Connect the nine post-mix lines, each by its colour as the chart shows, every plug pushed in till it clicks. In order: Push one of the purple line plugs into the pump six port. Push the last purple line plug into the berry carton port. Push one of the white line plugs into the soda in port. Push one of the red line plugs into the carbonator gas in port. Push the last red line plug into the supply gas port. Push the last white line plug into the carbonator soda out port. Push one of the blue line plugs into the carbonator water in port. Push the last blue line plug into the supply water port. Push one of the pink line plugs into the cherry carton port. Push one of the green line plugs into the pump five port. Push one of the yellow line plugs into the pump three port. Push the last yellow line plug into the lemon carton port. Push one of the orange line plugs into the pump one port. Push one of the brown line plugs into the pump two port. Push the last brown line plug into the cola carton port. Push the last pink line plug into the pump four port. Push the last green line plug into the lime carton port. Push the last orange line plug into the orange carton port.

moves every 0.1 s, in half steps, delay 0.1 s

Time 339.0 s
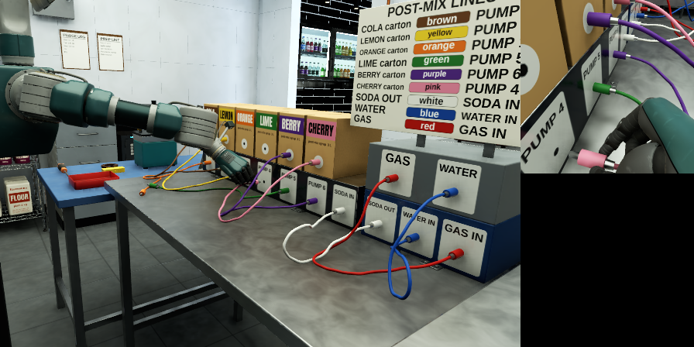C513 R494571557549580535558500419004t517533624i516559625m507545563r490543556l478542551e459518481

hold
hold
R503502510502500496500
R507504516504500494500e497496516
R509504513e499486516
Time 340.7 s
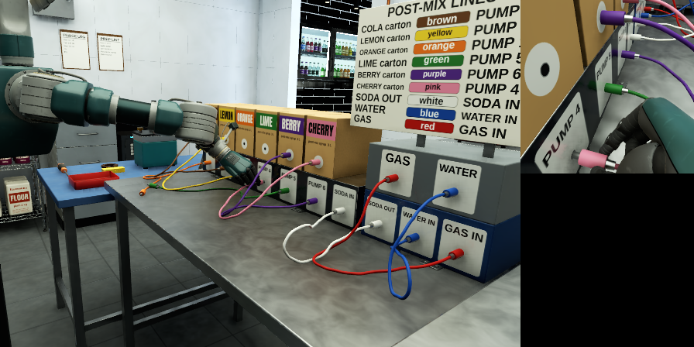C513 R498572560551578536558500419004t516533624i516560625m507545563r490543556l478542551e458516485

R505498510502504500500i509461476
R505496512502506500500t506539479m500500499
R505498512500508500500t506538479i509460475
R505498514500506498500
R507498516500506498500
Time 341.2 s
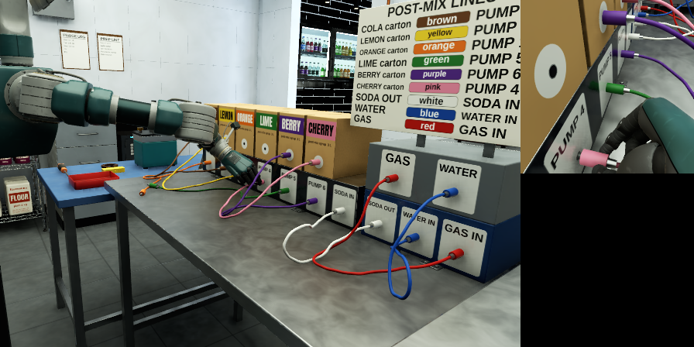C513 R499572562552578534555500417002t515536623i516560625m507545563r490543556l478542551e458516488

R507498518502506500500e494492524
R507498516502504500500t508536481i510458474
hold
hold
hold
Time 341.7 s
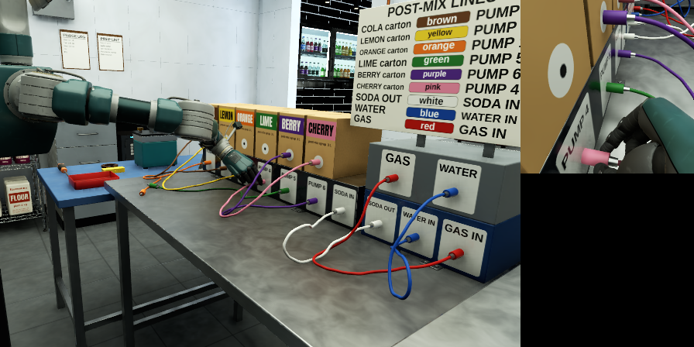C513 R500572563553578531551500414001t515538623i515562625m507545562r490543556l478542551e456515492

R498498506t504518493i505475491
R496498502t500499500i500499500
Ri498501500
R494494502t500498500i491503500
R477482492500498500500t500498500i497501499e506476494
R458466479500496500500t500497500i498500499e511462481
